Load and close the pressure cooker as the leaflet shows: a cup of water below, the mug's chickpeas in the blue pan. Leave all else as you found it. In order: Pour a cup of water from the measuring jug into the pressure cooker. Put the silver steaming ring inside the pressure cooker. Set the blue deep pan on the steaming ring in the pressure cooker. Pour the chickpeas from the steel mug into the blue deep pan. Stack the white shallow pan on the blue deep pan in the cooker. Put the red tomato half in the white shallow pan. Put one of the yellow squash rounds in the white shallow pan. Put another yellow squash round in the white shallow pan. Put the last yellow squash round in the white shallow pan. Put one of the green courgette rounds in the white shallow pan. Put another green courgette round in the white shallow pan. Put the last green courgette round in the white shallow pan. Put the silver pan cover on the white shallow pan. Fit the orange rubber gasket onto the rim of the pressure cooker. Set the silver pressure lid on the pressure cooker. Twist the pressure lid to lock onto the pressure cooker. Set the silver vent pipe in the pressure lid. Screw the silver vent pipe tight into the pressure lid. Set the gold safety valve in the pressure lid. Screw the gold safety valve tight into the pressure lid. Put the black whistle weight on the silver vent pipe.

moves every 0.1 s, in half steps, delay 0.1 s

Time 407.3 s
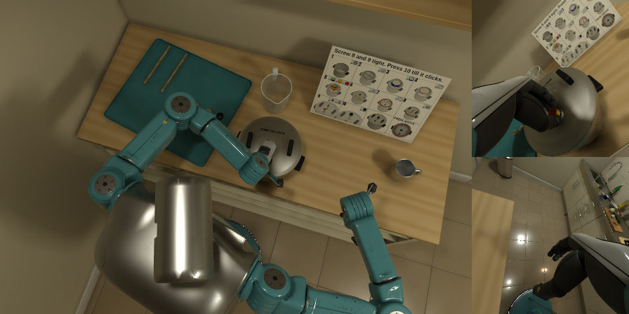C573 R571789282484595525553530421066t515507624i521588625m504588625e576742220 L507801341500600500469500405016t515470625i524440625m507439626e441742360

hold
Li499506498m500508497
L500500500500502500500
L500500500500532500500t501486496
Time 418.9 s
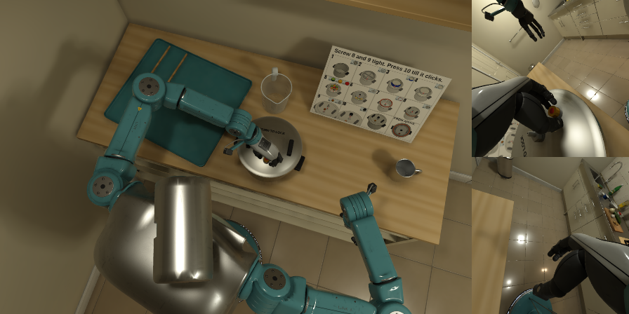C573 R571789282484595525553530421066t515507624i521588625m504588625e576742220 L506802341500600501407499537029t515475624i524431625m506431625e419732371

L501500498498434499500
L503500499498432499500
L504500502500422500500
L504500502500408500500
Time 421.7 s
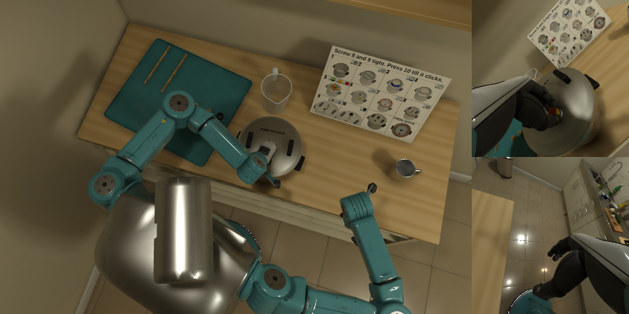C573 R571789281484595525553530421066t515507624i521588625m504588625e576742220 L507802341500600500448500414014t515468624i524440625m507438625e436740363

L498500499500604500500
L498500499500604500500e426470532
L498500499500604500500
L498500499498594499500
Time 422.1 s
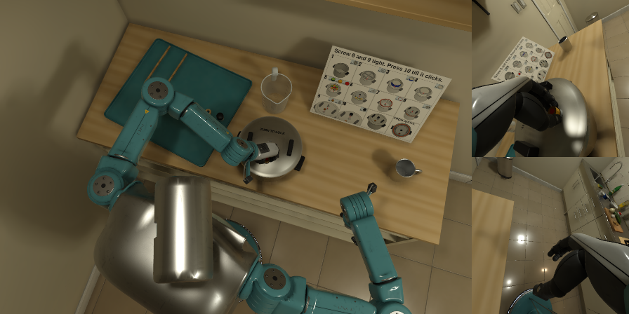C573 R571789282484595525553530421066t515507624i521588625m504588625e576742220 L507802341499600501407500464014t515468624i524440625m506438625e425735369

L498502499498578499500e485450505
L498502499500568500500
L498500499500564500500
L499500502500560500500e500506500
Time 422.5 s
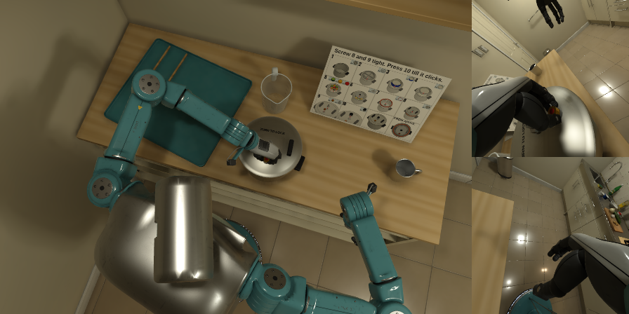C573 R571789281484595525553530421066t515507624i521588625m504588625e576742220 L506802341500600500402500519014t515468624i524440625m506438625e421726371

L500500500500558500500e494556504
L500500500500560500500e495586502
L498500499500576500500e510598491
L497500501500590500500
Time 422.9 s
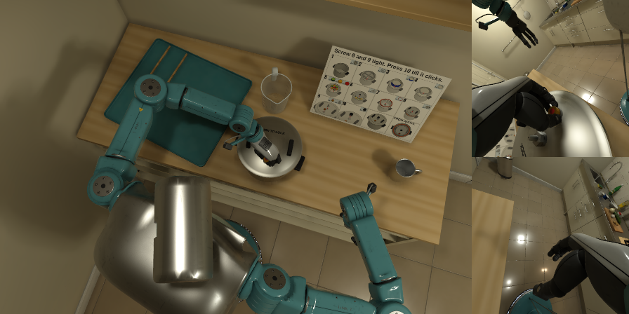C573 R571789282484595525553530421066t515507624i521588625m504588625e576742220 L506802341500600500424500565014t515468624i524439625m506439625e421739370

L497502501500600500500
L497502501502604501500
L497500501502604501500
L497500501502600501500
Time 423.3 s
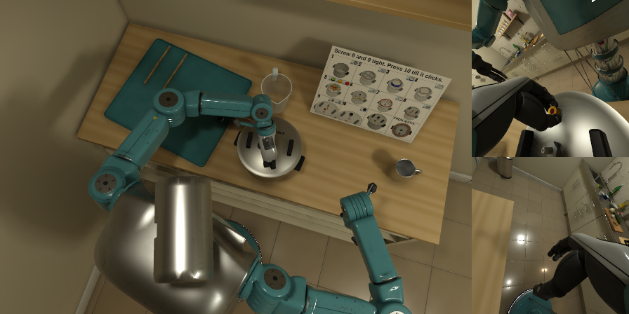C573 R571789282484595525553530421066t515507624i521588625m504588625e576742220 L506802341500600500478500598014t515468624i524440625m506438625e432745365

L497500501502566501500
L498500499502528501500
L497500501
hold
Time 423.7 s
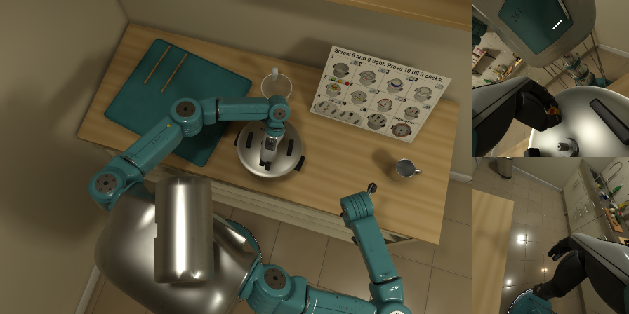C573 R571789282484595525553530421066t515507624i521588625m504588625e576742220 L506802341500600499517501598014t515468624i523440625m506439625e446745357

L500500500500500500500
hold
hold
hold
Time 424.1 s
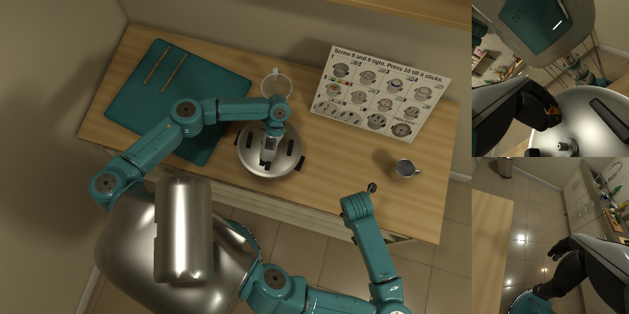C573 R571789282484595525553530421066t515506624i521588625m504588625e576742220 L506802341500600498518502598014t515468624i523440625m506439625e446745356

L500500500500500500500
hold
hold
hold
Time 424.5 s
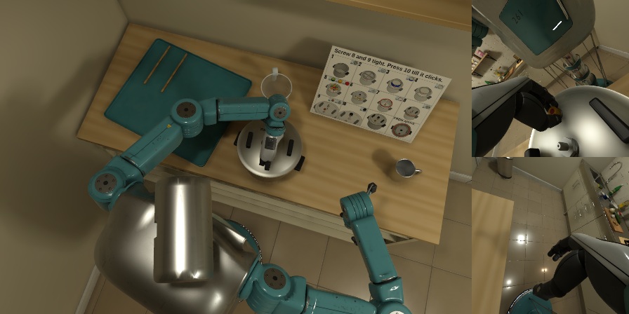C573 R571789282484595525553530421066t515507624i521588625m504588625e576742220 L506802341500600497518503598014t515468624i524440625m506439625e446745356

hold
Lt500491498i500504499m500504499
L498500499506498500500t500499500i500501500m500501500
Lt500501500i500499500m500499500
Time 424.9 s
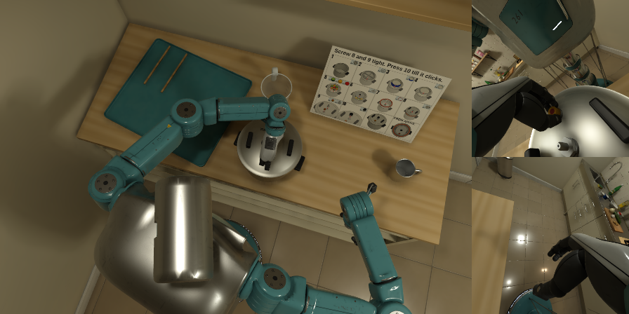C573 R571789282484595525553530421066t515507624i521588625m504588625e576742220 L506802341500600497518503598015t515469624i524440625m506439625e446745356

L497500501t500501500i499498500m500498500
Lt500501500i500497500m500497500
Lt500502500i500497500m500497500
Lt500505500i500493500m500494500
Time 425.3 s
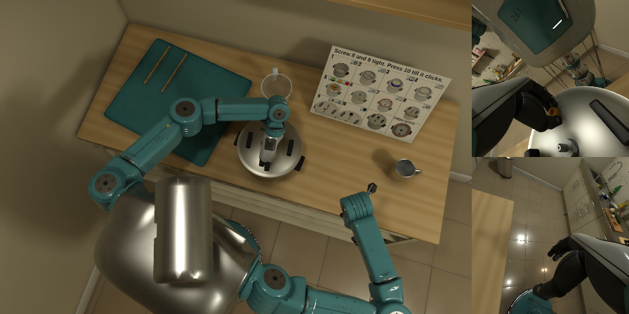C573 R571789282484595525553530421066t515507624i521588625m504588625e576742220 L506802341500600500517500599020t515471625i524437626m506436625e445745357

Lm500496500
Lt500503500
Lm501499500
hold
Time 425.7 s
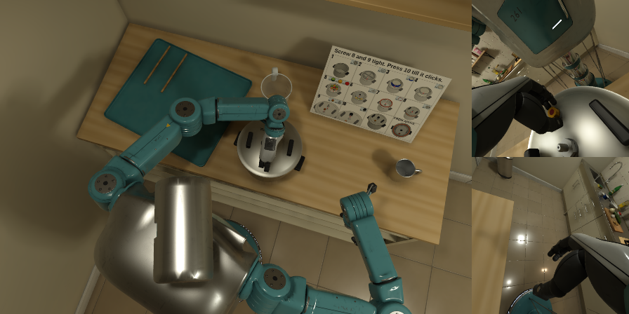C573 R571789282484595525553530421066t515507624i521588625m504588625e576742220 L506802341500600500517500599029t515475625i523431626m506432625e445745357

hold
L500500500500478500500
L500502500500438500500
L498502499500408500500e411508552
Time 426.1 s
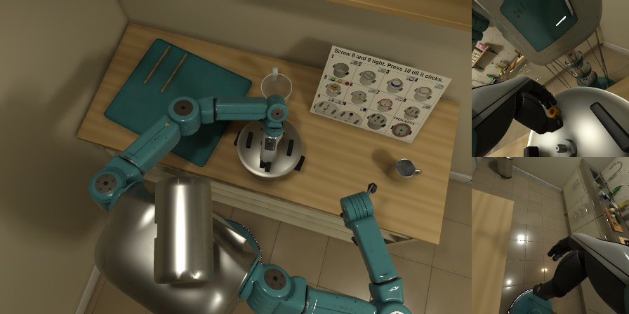C573 R571789281484595525553530421066t515507624i521588625m504588625e576742220 L506802341500600500505500600030t515476625i523431626m507431625e444745358

L498500499500398500500
L499498497498398499500
L502500496499402497500e424480531
L501500498499408497500
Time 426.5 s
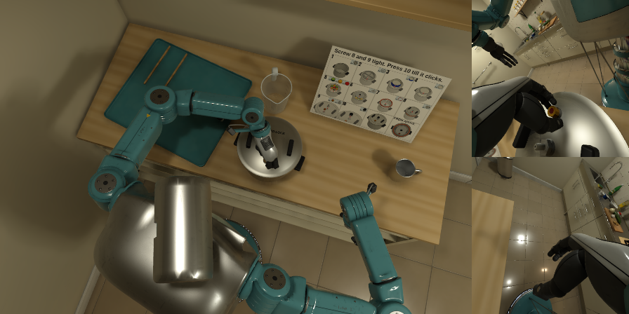C573 R571789282484595525553530421066t515507624i521588625m504588625e576742220 L506802341500600501438499578030t515476625i523431626m507431625e426746367

L501498498498416499500
L499498497498422499500e475484509
L501500498498422499500
L501502498498418499500
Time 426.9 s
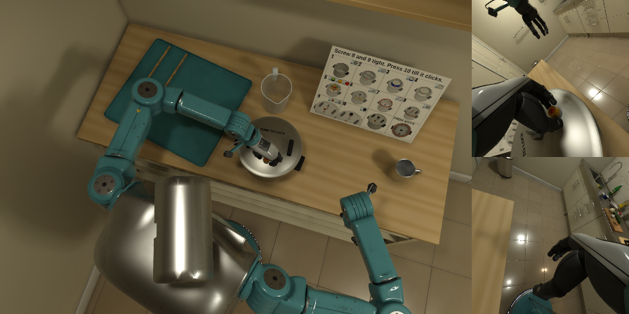C573 R571789281484595525553530421066t515507624i521588625m504588625e576742220 L506802341500600501404500529030t515476625i523431626m507431625e417740371

L503500499500414500500
L504498500500408500500
L506498502501400498500
L504500502501396498500e563530472
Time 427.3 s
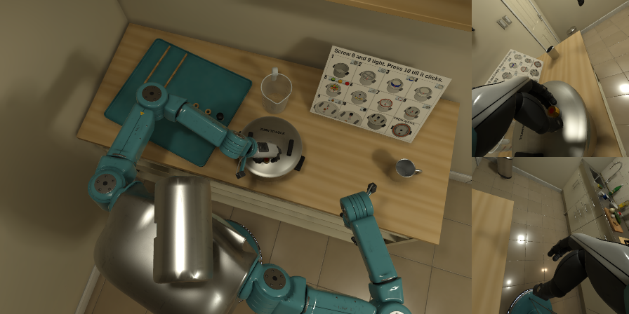C573 R571789282484595525553530421066t515507624i521588625m504588625e576742220 L506802340499600500406499467030t515476625i523431626m507431625e419745370

L504500502501396498500
L503500503500396500500
L501500503500404500500e576526453
L500500500501442503500
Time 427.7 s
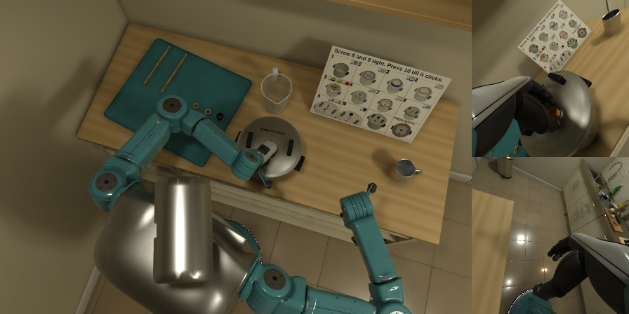C573 R571789282484595525553530421066t515507624i521588625m504588625e576742220 L507802341501600499454500411030t515476625i523431626m507431625e433752363

L498502499501478503500
L498502499
hold
Lt500495500i500504500m500504500
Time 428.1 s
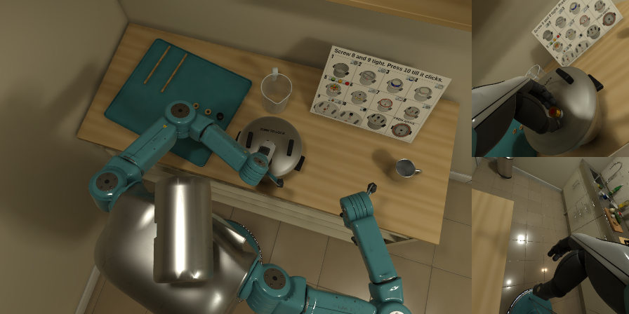C573 R571789282484595525553530421066t515507624i521588625m504588625e576742220 L507802341500600500470500405030t515476625i523431626m507431625e439753359

Lt500493500i500506500m500505500
Lm500505500
Lt500494500i500506500m500506500
Lt500497500i500506500m500506500
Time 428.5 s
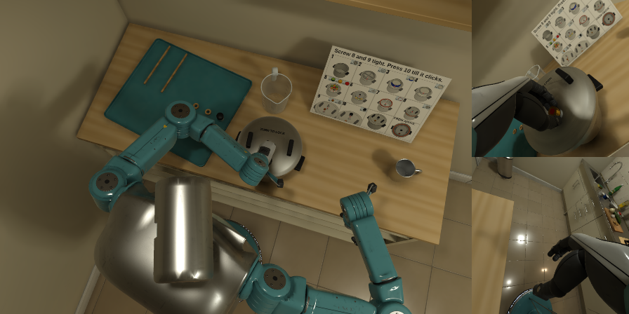C573 R571789282484595525553530421066t515507624i521588625m504588625e576742220 L507802341500600500470500405019t515470625i523437626m507436626e439753359

Lt500499500i500506500m500501500
Lt501493498i500502499m499503498
Lt501486496i499504498m499505497
Lt502482494i499506497m499508496
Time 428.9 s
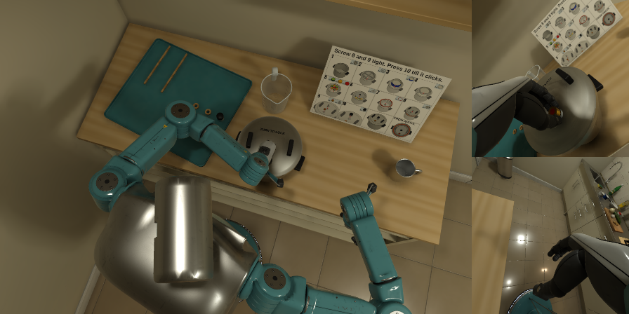C573 R571789282484595525553530421066t515507624i521588625m504588625e576742220 L507802341500600500470500405016t515469625i524439626m506438626e439753359

Lt501486496i499506498m500506498
hold
hold
L499500502500510500500m500507497
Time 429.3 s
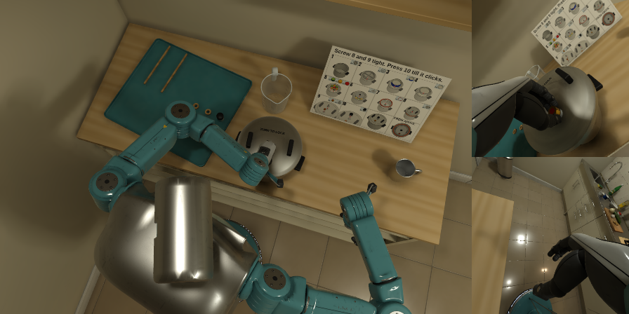C573 R571789281484595525553530421066t515507624i521588625m504588625e576742220 L507802341500600500470500405015t515468625i524439626m506438626e439753359

L500500500500546500500t501486496
L500500500500582500500
L500500500500600500500t501485495e423468546
L498500499500604500500t501484495i499507498
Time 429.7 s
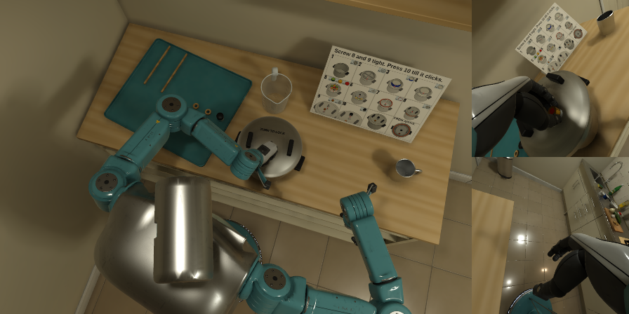C573 R571789282484595525553530421066t515507624i521588625m504588625e576742220 L507802341500600500435500424015t515468625i524439625m506438625e432751363

L498500499500604500500t501483494i498508497m499508497
L498500499498600499500t501483494e444464525
L498500499498592499500
L498500499498584499500e487452510
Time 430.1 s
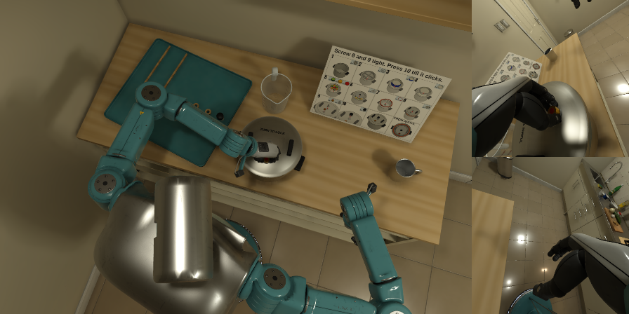C573 R571789282484595525553530421066t515507624i521588625m504588625e576742220 L506802341500600500401500488014t516467624i524439625m505438625e418744370

L498500499500580500500
L499500502500576500500
L499500502500574500500
L500500500500580500500e524542488
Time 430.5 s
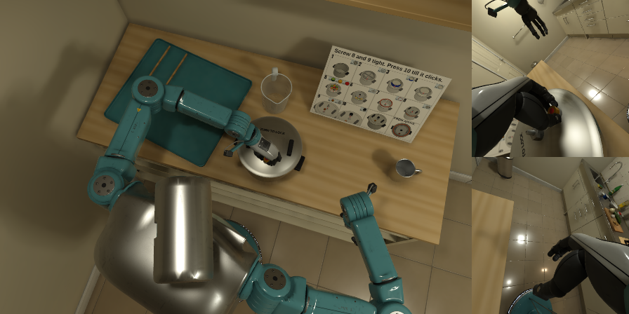C573 R571789281484595525553530421066t515506624i521588625m504588625e576742220 L506802341500600500410500543014t516467624i524439625m505438625e417737371

L498500499500588500500
L498500499500596500500
L500500500500602500500t499484495i499509497m501509496
L500500500500604500500
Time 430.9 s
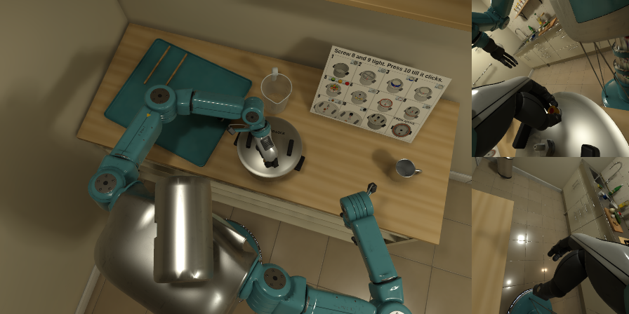C573 R571789282484595525553530421066t515507624i521588625m504588625e576742220 L506802341500600500454500589014t516467624i523439625m505438625e426745368

L498500499502604501500e596492447
L498498499502580501500
L498498499502542501500
hold
